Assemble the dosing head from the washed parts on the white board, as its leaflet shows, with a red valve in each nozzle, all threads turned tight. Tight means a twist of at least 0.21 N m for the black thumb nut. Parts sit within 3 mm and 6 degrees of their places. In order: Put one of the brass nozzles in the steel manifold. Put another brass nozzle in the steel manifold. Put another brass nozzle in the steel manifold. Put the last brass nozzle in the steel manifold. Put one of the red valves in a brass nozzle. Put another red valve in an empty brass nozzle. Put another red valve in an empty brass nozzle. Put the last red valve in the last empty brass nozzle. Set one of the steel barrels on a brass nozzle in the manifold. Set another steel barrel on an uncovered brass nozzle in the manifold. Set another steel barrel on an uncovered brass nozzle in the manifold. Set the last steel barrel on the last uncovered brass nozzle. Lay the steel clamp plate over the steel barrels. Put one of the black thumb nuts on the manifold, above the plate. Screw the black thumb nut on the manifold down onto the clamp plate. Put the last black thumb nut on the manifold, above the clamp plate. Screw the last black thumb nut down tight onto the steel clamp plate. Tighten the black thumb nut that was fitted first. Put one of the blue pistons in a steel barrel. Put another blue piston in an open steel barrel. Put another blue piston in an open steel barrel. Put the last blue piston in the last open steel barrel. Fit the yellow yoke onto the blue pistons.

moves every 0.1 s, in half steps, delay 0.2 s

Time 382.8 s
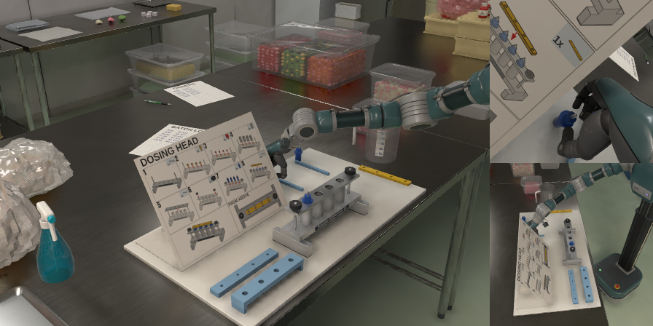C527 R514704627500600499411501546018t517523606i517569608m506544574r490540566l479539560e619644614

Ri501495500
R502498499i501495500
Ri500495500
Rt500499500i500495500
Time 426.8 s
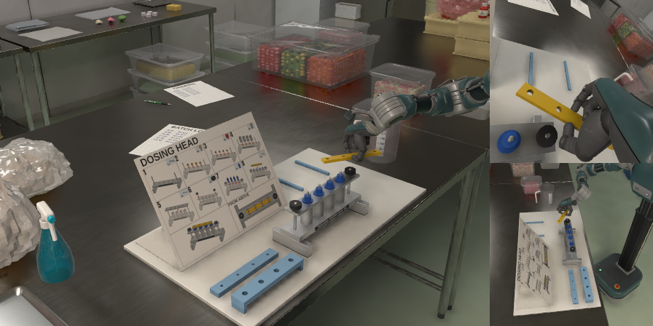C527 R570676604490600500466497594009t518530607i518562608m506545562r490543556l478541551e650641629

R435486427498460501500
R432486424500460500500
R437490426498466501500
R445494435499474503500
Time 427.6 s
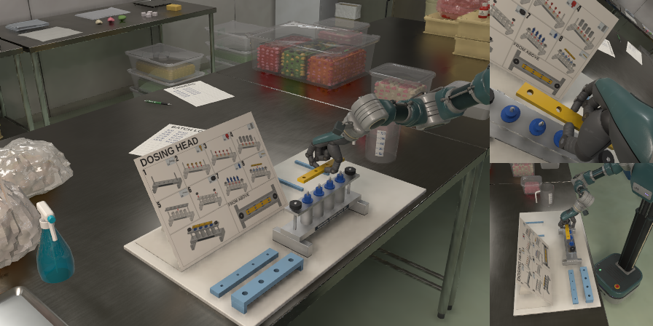C527 R546673577492599494427498568009t518530607i518562608m506545562r490543556l478541551e628646618

hold
Ri501493496l501500501
hold
hold
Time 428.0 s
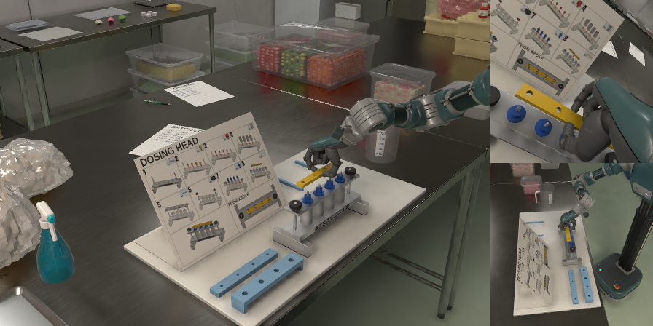C527 R545675576491599494426498568009t518529607i518562608m506545562r490543556l478541551e628647617

Ri501494497
hold
hold
hold
hold
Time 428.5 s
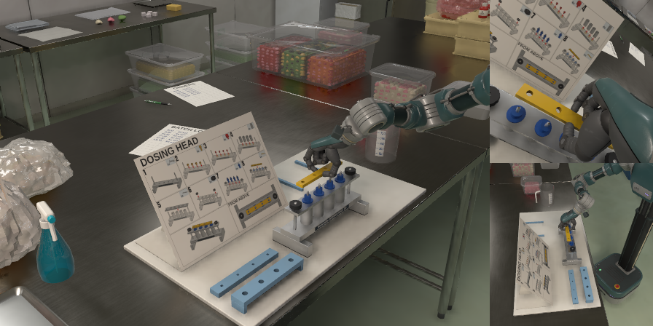C527 R545675576491599494426498568009t518529607i518562608m506545562r490543556l479541551e628647617

hold
R502500496
R505500492
R510502489499500498500
R510502489
R510502489
R510500489
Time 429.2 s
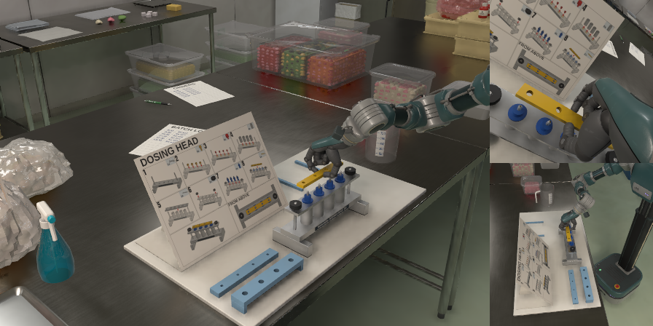C527 R546675576492599494426498568009t518529607i518562608m506545562r490543556l479541551e628647617

R510500489499500498500
R509500488
R508502490
hold
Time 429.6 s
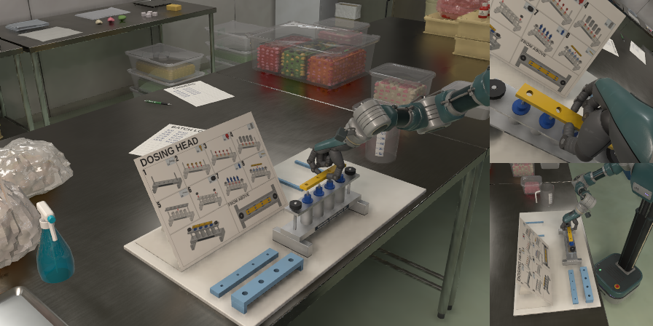C527 R548676574492599493426499568009t518529607i518562608m506545562r490543556l479541551e629648617

R502504496
R501506497
R501510497
R501510497
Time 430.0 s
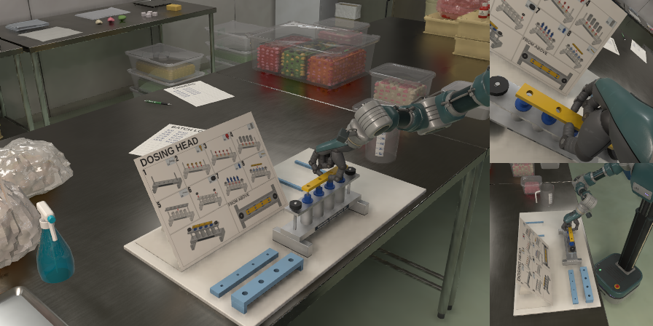C527 R549676573493599493426499568009t518529607i518562608m506545562r490543556l479541551e629648616

R501510497
R502508496
R503508498
R502508499
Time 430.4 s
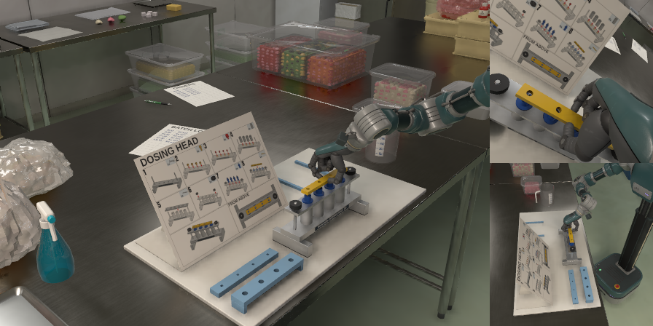C527 R548679573493599493426500568009t518529607i518562608m506545562r490543556l479541551e629649616

R502508499
R501504497e498494504
hold
hold
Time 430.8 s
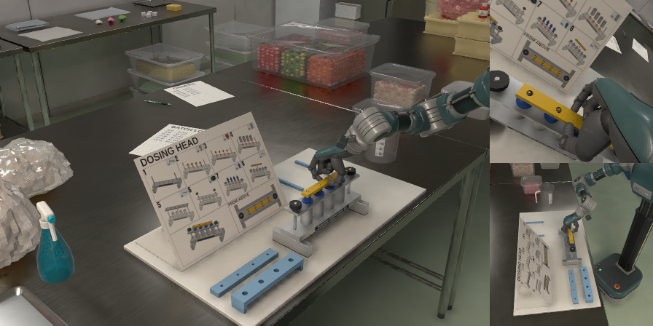C527 R549680573493599493426500568009t518529607i518562608m506545562r490543556l479541551e630650616

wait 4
Rl500499501
Rt500501500i501497499l500500501
R501500497t500499500i500500501l500501500
Ri500501500l500501500
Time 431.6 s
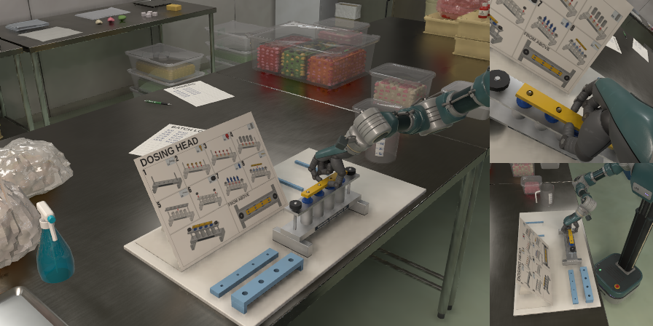C527 R548681573493600493426500568009t518529607i518562608m506545562r490543556l479541552e630649616

Rt500498500i500502500
Rt500498500i500503499
R503496498t499496500i499504500
R507478500t499495500i499507500m500499505r500500503l501498503
R515458505t499497499i499505500m500498507r500498506l500499503
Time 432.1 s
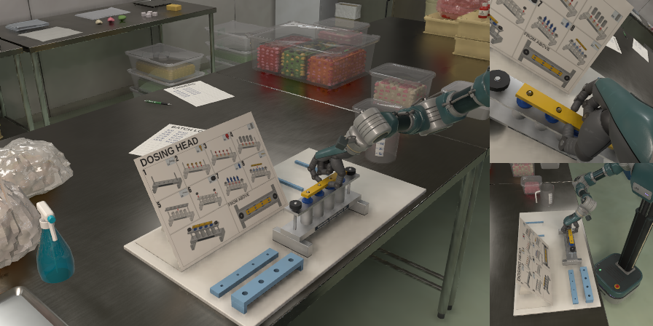C527 R548681573493599493426500568012t518527607i518564608m506545562r490543556l478542552e630649616

R537444520500492500500m500498508r500499504l501497504
R564444536502486499500m500500506r500498505l501498503
R586450551500478500500m500501505r500499504l501499503
R593456554500474500500r500498503l500500502
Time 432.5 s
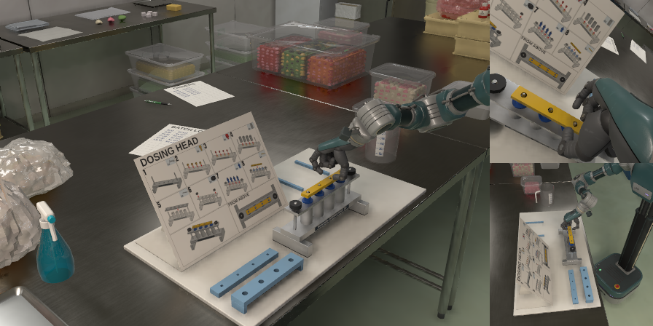C527 R551674575493599493425500566018t517523607i517570608m506543569r490542561l478540555e631646619

R593460554499474498500r500500502
R586464546501478497500r500500502l500500502
R566474533499484498500
R545482520500490500500
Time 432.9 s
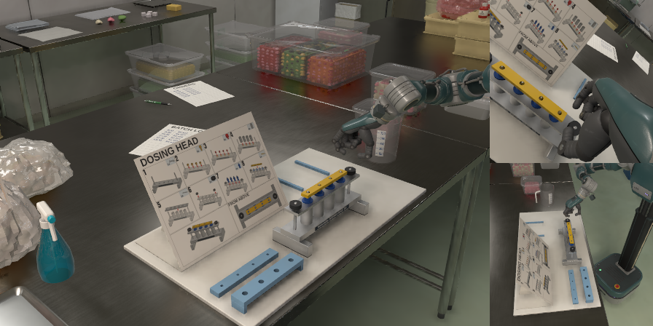C527 R569665586494599492416499554019t517523606i517571608m506544574r490540565l479539558e652631634

R522490510
R507494503500498500500
R501500497
hold
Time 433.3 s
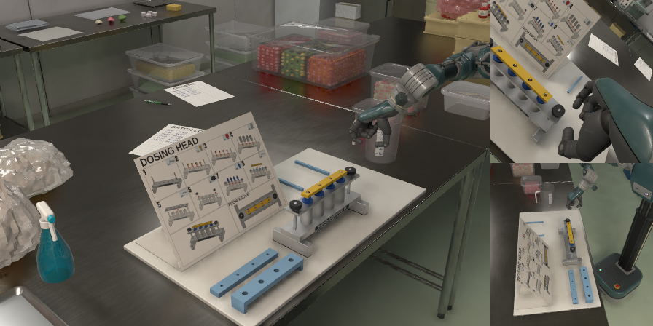C527 R579660592495600492412499547019t516523606i517571608m506544574r490540566l479539560e667615640

hold
hold
hold
hold
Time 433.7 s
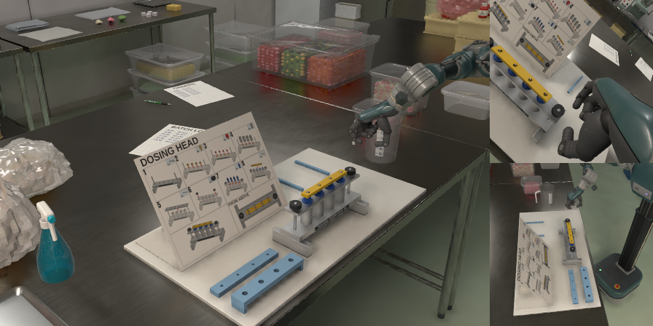C527 R579661592495599491411500546019t516523606i517571608m506544574r490540566l479539560e667614640

hold
hold
hold
hold
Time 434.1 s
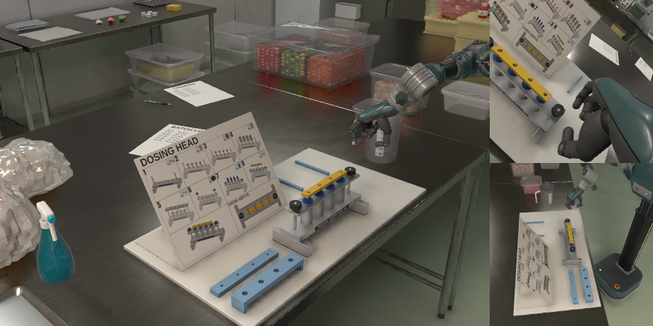C527 R579661592495599491411500546019t516523606i517571608m506544574r490540566l479539560e667614640

hold
hold
hold
hold
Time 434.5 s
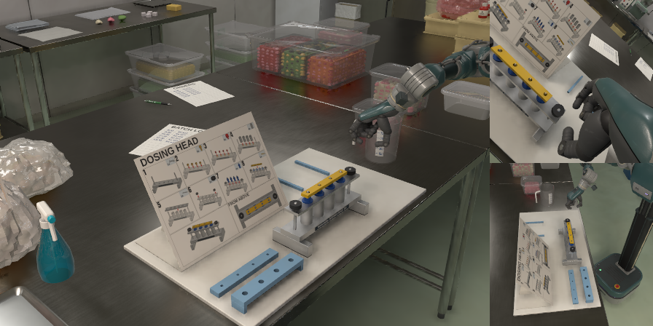C527 R579661592495599491411500546019t516523606i517571608m506544574r490540566l479539560e667614640

done
